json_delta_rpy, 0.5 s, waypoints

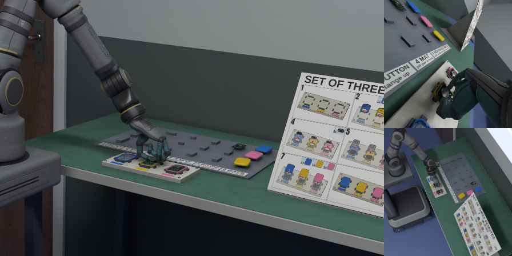R 328 -260 12, 0 0 -100, 1 -100 0, 13, tips 14 21 91, 15 56 92, 5 37 56. Base. Camera -993 -1041 503, 86 44 -25, 47 -88 6

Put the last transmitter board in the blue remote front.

{"arm": {"position": {"x": -0.1, "y": 0.9, "z": 0.6}, "grip": 0.34, "thumb": {"thumb_x": -2.0, "thumb_y": -10.8, "thumb_z": 0.0}, "index": {"index_x": -0.8, "index_y": 12.0, "index_z": -0.2}, "middle": {"middle_x": 0.0, "middle_y": 0.0, "middle_z": 4.0}}, "base": {"forward": 0.0, "left": -0.1, "turn_left": 0.0}}
